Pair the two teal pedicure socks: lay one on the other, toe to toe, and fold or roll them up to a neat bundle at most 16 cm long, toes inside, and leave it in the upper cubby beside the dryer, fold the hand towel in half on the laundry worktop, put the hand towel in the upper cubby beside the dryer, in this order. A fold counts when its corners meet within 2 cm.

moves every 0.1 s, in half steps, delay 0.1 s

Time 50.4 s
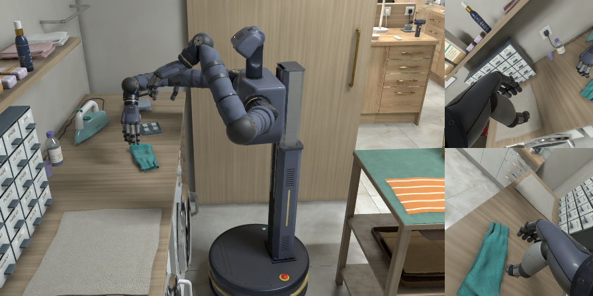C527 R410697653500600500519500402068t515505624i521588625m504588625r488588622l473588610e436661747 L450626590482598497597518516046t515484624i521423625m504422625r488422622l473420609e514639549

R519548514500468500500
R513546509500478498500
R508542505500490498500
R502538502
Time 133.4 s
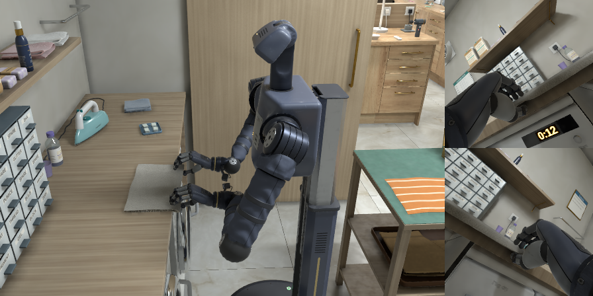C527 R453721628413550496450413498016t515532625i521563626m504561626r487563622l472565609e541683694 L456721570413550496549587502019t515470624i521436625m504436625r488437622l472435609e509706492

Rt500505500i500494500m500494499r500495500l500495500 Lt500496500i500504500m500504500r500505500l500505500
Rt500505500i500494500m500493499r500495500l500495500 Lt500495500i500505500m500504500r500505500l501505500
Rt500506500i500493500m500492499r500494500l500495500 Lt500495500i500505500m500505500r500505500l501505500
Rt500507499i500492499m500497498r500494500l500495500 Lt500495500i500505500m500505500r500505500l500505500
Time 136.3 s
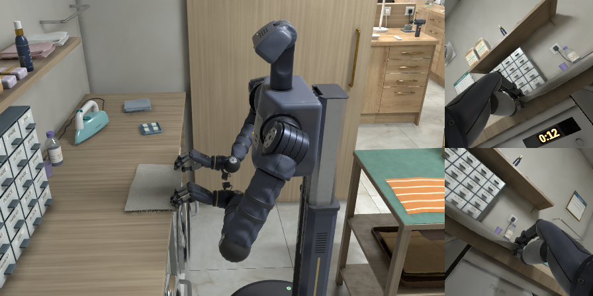C527 R453719628413549497451413497000t516541624i522556627m505557627r486549622l472549609e541682695 L456719570413549496549587502002t515460625i521443627m504444626r488449622l472451609e508706492

R496486500 L496482500
R492466500 L492462500
R488454500 L488450500
R486448502 L486446502e480488500
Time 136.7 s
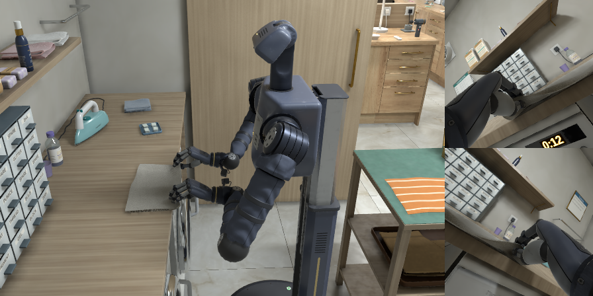C527 R452714628414550496450413497000t516541624i522556627m505555626r488544620l472549609e541680696 L455714570413550496550587502002t515460625i521443627m504443626r488454620l472451609e507706491

R482444502r501498499 L484444502r500502499e476486502
R480442502 L480442502e476486504
R476438504498498502500 L476438502500500506500e474486504
R472436504498498504500 L474436502500500510500e472484504
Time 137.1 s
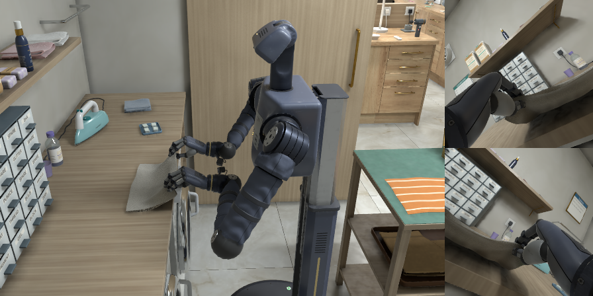C527 R448702629414550496450413498000t516541624i522556627m505555626r488544620l472549609e538675699 L451701570413549496549587502002t515460625i521443627m504443626r488456619l472451609e503703491

R468432504 L470434502500498512500e470482506
R466430504500498504500 L468432504500498514500e470480508
R466430504500498506500 L466432504498498514500e468478508
R464430504 L466432504498496514500e466478512
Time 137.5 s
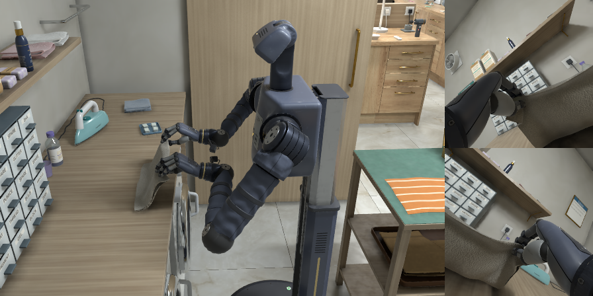C527 R441687629412548494452412497000t516541624i522556627m505555626r488544620l472549609e533669702 L444686571409541495541591502002t515460625i521442627m504443627r488456619l472451609e496699493

R460430504 L462432504500494516500e466478516
R458430504498502502500 L460434504498492516500e466476520
R456430504 L456434506498490516500e466474526
R456434504500502500500 L458438506498488514500e468476528
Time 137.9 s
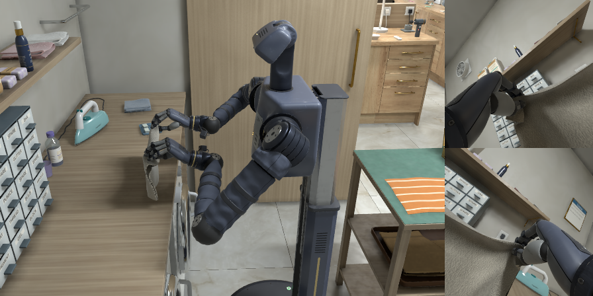C527 R432672630411546495454411498000t516541624i522556627m505555626r488544620l472549609e528665703 L435671572405530490530595503001t515459625i521442627m504443627r488456619l472451609e489694496

R474460504 L474460504500492510500
R492486500 L492486500500498504500
hold
hold
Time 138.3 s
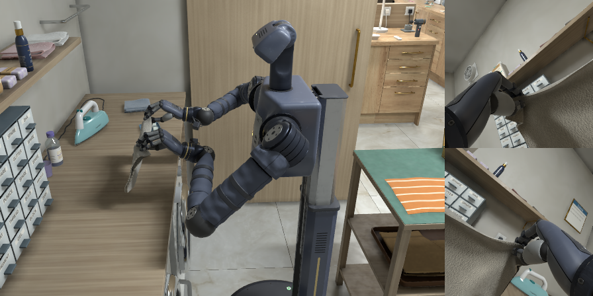C527 R427664631412547495453412499000t516541624i522556627m505555626r488544620l472549609e524665703 L430664573404525486525597504001t515459625i521442627m504443627r488456619l472451609e484690500

hold
R500502502
L500502500
L500502500
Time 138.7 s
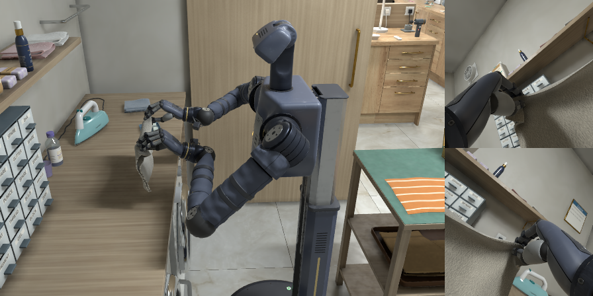C527 R427665631412546495454411498000t516541624i522556627m505555626r488544620l472549609e524665703 L430664572404525486525597504001t515459625i521442627m504443627r488456619l472451609e484690500

hold
hold
hold
hold
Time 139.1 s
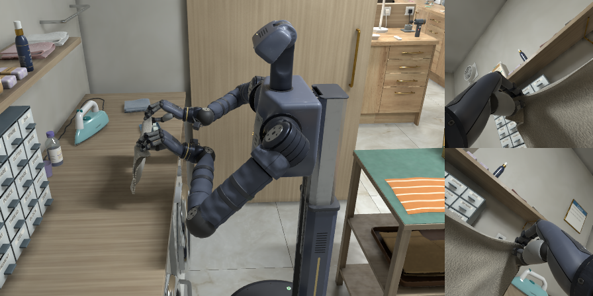C527 R427665631412546495454411498000t516541624i522556627m505555626r488544620l472549609e524665703 L430664572404525486525597504001t515459625i521442627m504443627r488456619l472451609e484691500

hold
hold
hold
hold
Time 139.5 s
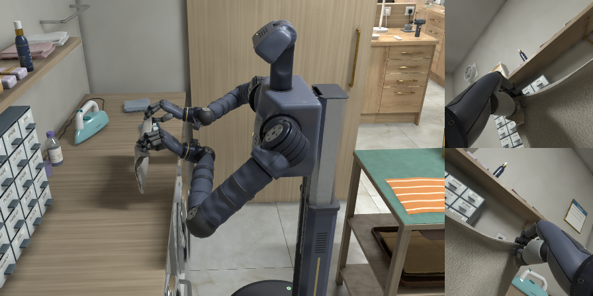C527 R427665631412546495454411498000t516541624i522556627m505555626r488544620l472549609e524665703 L430664572404525486525597504001t515459625i521442627m504443627r488456619l472451609e484691500

hold
hold
hold
Re502508496
